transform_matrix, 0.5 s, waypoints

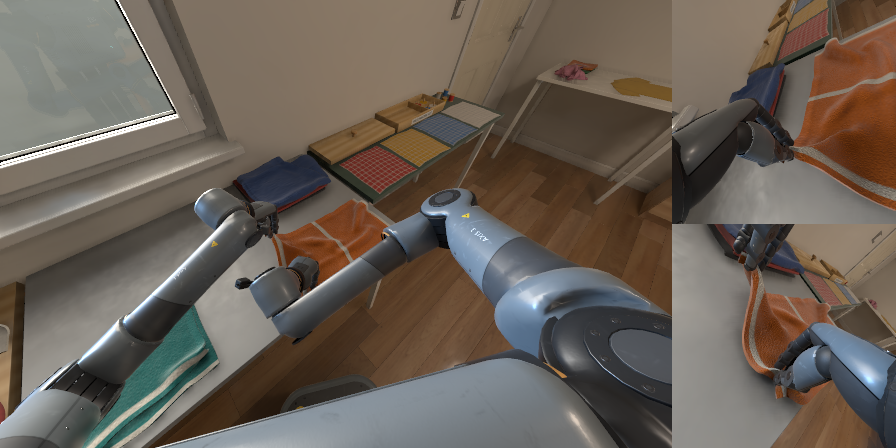R 415 18 785, 0 -1 -100, 86 -51 0, 1, tips 16 37 125, 24 56 126, 6 54 125, -13 48 121. L 567 87 847, 0 0 -100, -89 45 0, 0, tips 15 -38 125, 24 -55 126, 6 -55 125, -13 -48 121. Base. Head -12 50. Camera 126 -15 1371, 63 -13 -77, -21 -98 0
right matrix: 0.511 0.860 -0.002 0.415 0.860 -0.511 -0.007 0.018 -0.007 0.002 -1.000 0.785; gripper: 0.001; thumb: 0.016 0.037 0.125; index: 0.024 0.056 0.126; middle: 0.006 0.054 0.125; ring: -0.013 0.048 0.121
left matrix: -0.454 -0.891 -0.001 0.567 -0.891 0.454 0.001 0.087 -0.001 0.001 -1.000 0.847; gripper: 0.000; thumb: 0.015 -0.038 0.125; index: 0.024 -0.055 0.126; middle: 0.006 -0.055 0.125; ring: -0.013 -0.048 0.121
base: 0.000 0.000 0.000
head: -0.210 0.874

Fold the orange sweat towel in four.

right matrix: 0.461 0.887 -0.001 0.423 0.887 -0.461 -0.003 -0.006 -0.002 0.001 -1.000 0.860; gripper: 0.000; thumb: 0.019 0.063 0.115; index: 0.023 0.041 0.120; middle: 0.006 0.046 0.122; ring: -0.012 0.048 0.121
left matrix: -0.478 -0.878 0.000 0.576 -0.878 0.478 0.001 0.088 -0.001 0.001 -1.000 0.891; thumb: 0.019 -0.064 0.115; index: 0.023 -0.039 0.120; middle: 0.006 -0.048 0.122
head: -0.208 0.872
